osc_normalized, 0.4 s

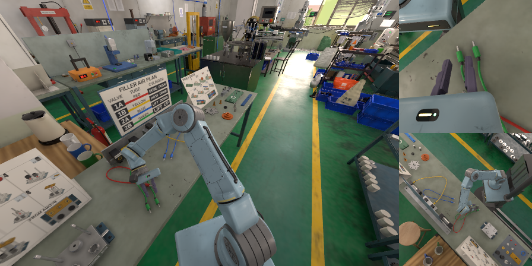R 339 292 57, -78 -17 -61, -20 98 -1, 26. Camera 20 159 642, 71 -23 -66, -31 -95 0

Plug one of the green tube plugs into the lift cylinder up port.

[-0.056, -0.044, -0.076, -0.001, 0.001, 0.112, 0.26]
